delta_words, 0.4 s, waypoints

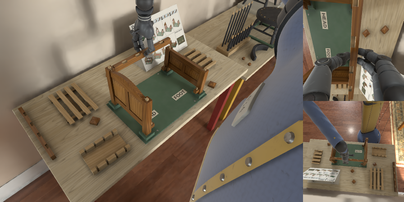R -25 666 890, -2 100 3, -67 -4 74, 14, tips 0 -19 176, 15 18 178, -15 18 178. Base. Camera 1694, 2 77 64, 100 -2 0

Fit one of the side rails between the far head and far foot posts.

R left 4 down 114 near 5 tipaway 1 ccw 1 tipleft 1 close 13t500522490i500482493m500482493 B500500500
